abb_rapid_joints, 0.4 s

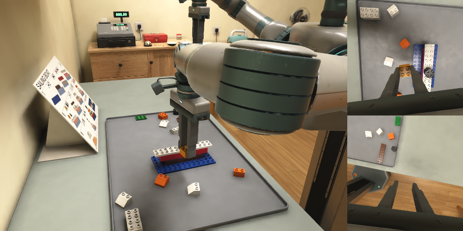R joints 135 70 -104 120 -62 107 32, 421 -398 1092, 0 0 -100, 35 -94 0, 43. L joints 105 44 -102 128 97 -82 112, 471 190 901, 0 0 -100, 50 -87 0, 31. Torso joints 607. Camera 487 804 1295, 3 -91 -42, -100 -4 0
T_ROB_R: MoveAbsJ [134.9,70.2,-103.8,120.3,-62.4,106.6,31.8], vmax, fine, tool0;
T_ROB_R: g_MoveTo 42.7;
T_ROB_L: MoveAbsJ [105.2,44.4,-102.0,128.3,97.3,-82.5,112.1], vmax, fine, tool0;
T_ROB_L: g_MoveTo 30.7;
Set_torso [606.8];

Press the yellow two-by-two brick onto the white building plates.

T_ROB_L: MoveAbsJ [104.2,30.0,-99.2,131.3,97.5,-80.6,121.5], vmax, fine, tool0;
T_ROB_L: g_MoveTo 0.0;
